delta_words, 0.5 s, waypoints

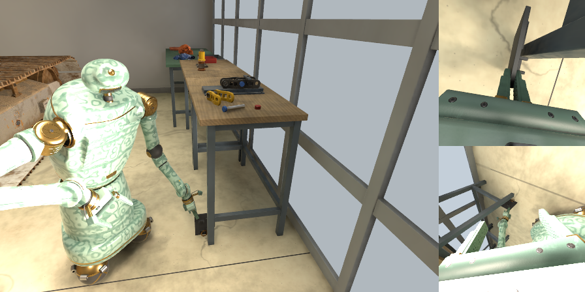R -364 658 760, 47 77 43, -66 63 -42, 100. L -123 1116 1273, 38 92 -6, 21 -15 -97, 8. Base. Camera 1281, 1 44 90, 100 -2 0

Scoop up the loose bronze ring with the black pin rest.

R right 0 L left 13 up 23 away 6 tipnear 5 cw 2 tipright 1 close 7 B500500500
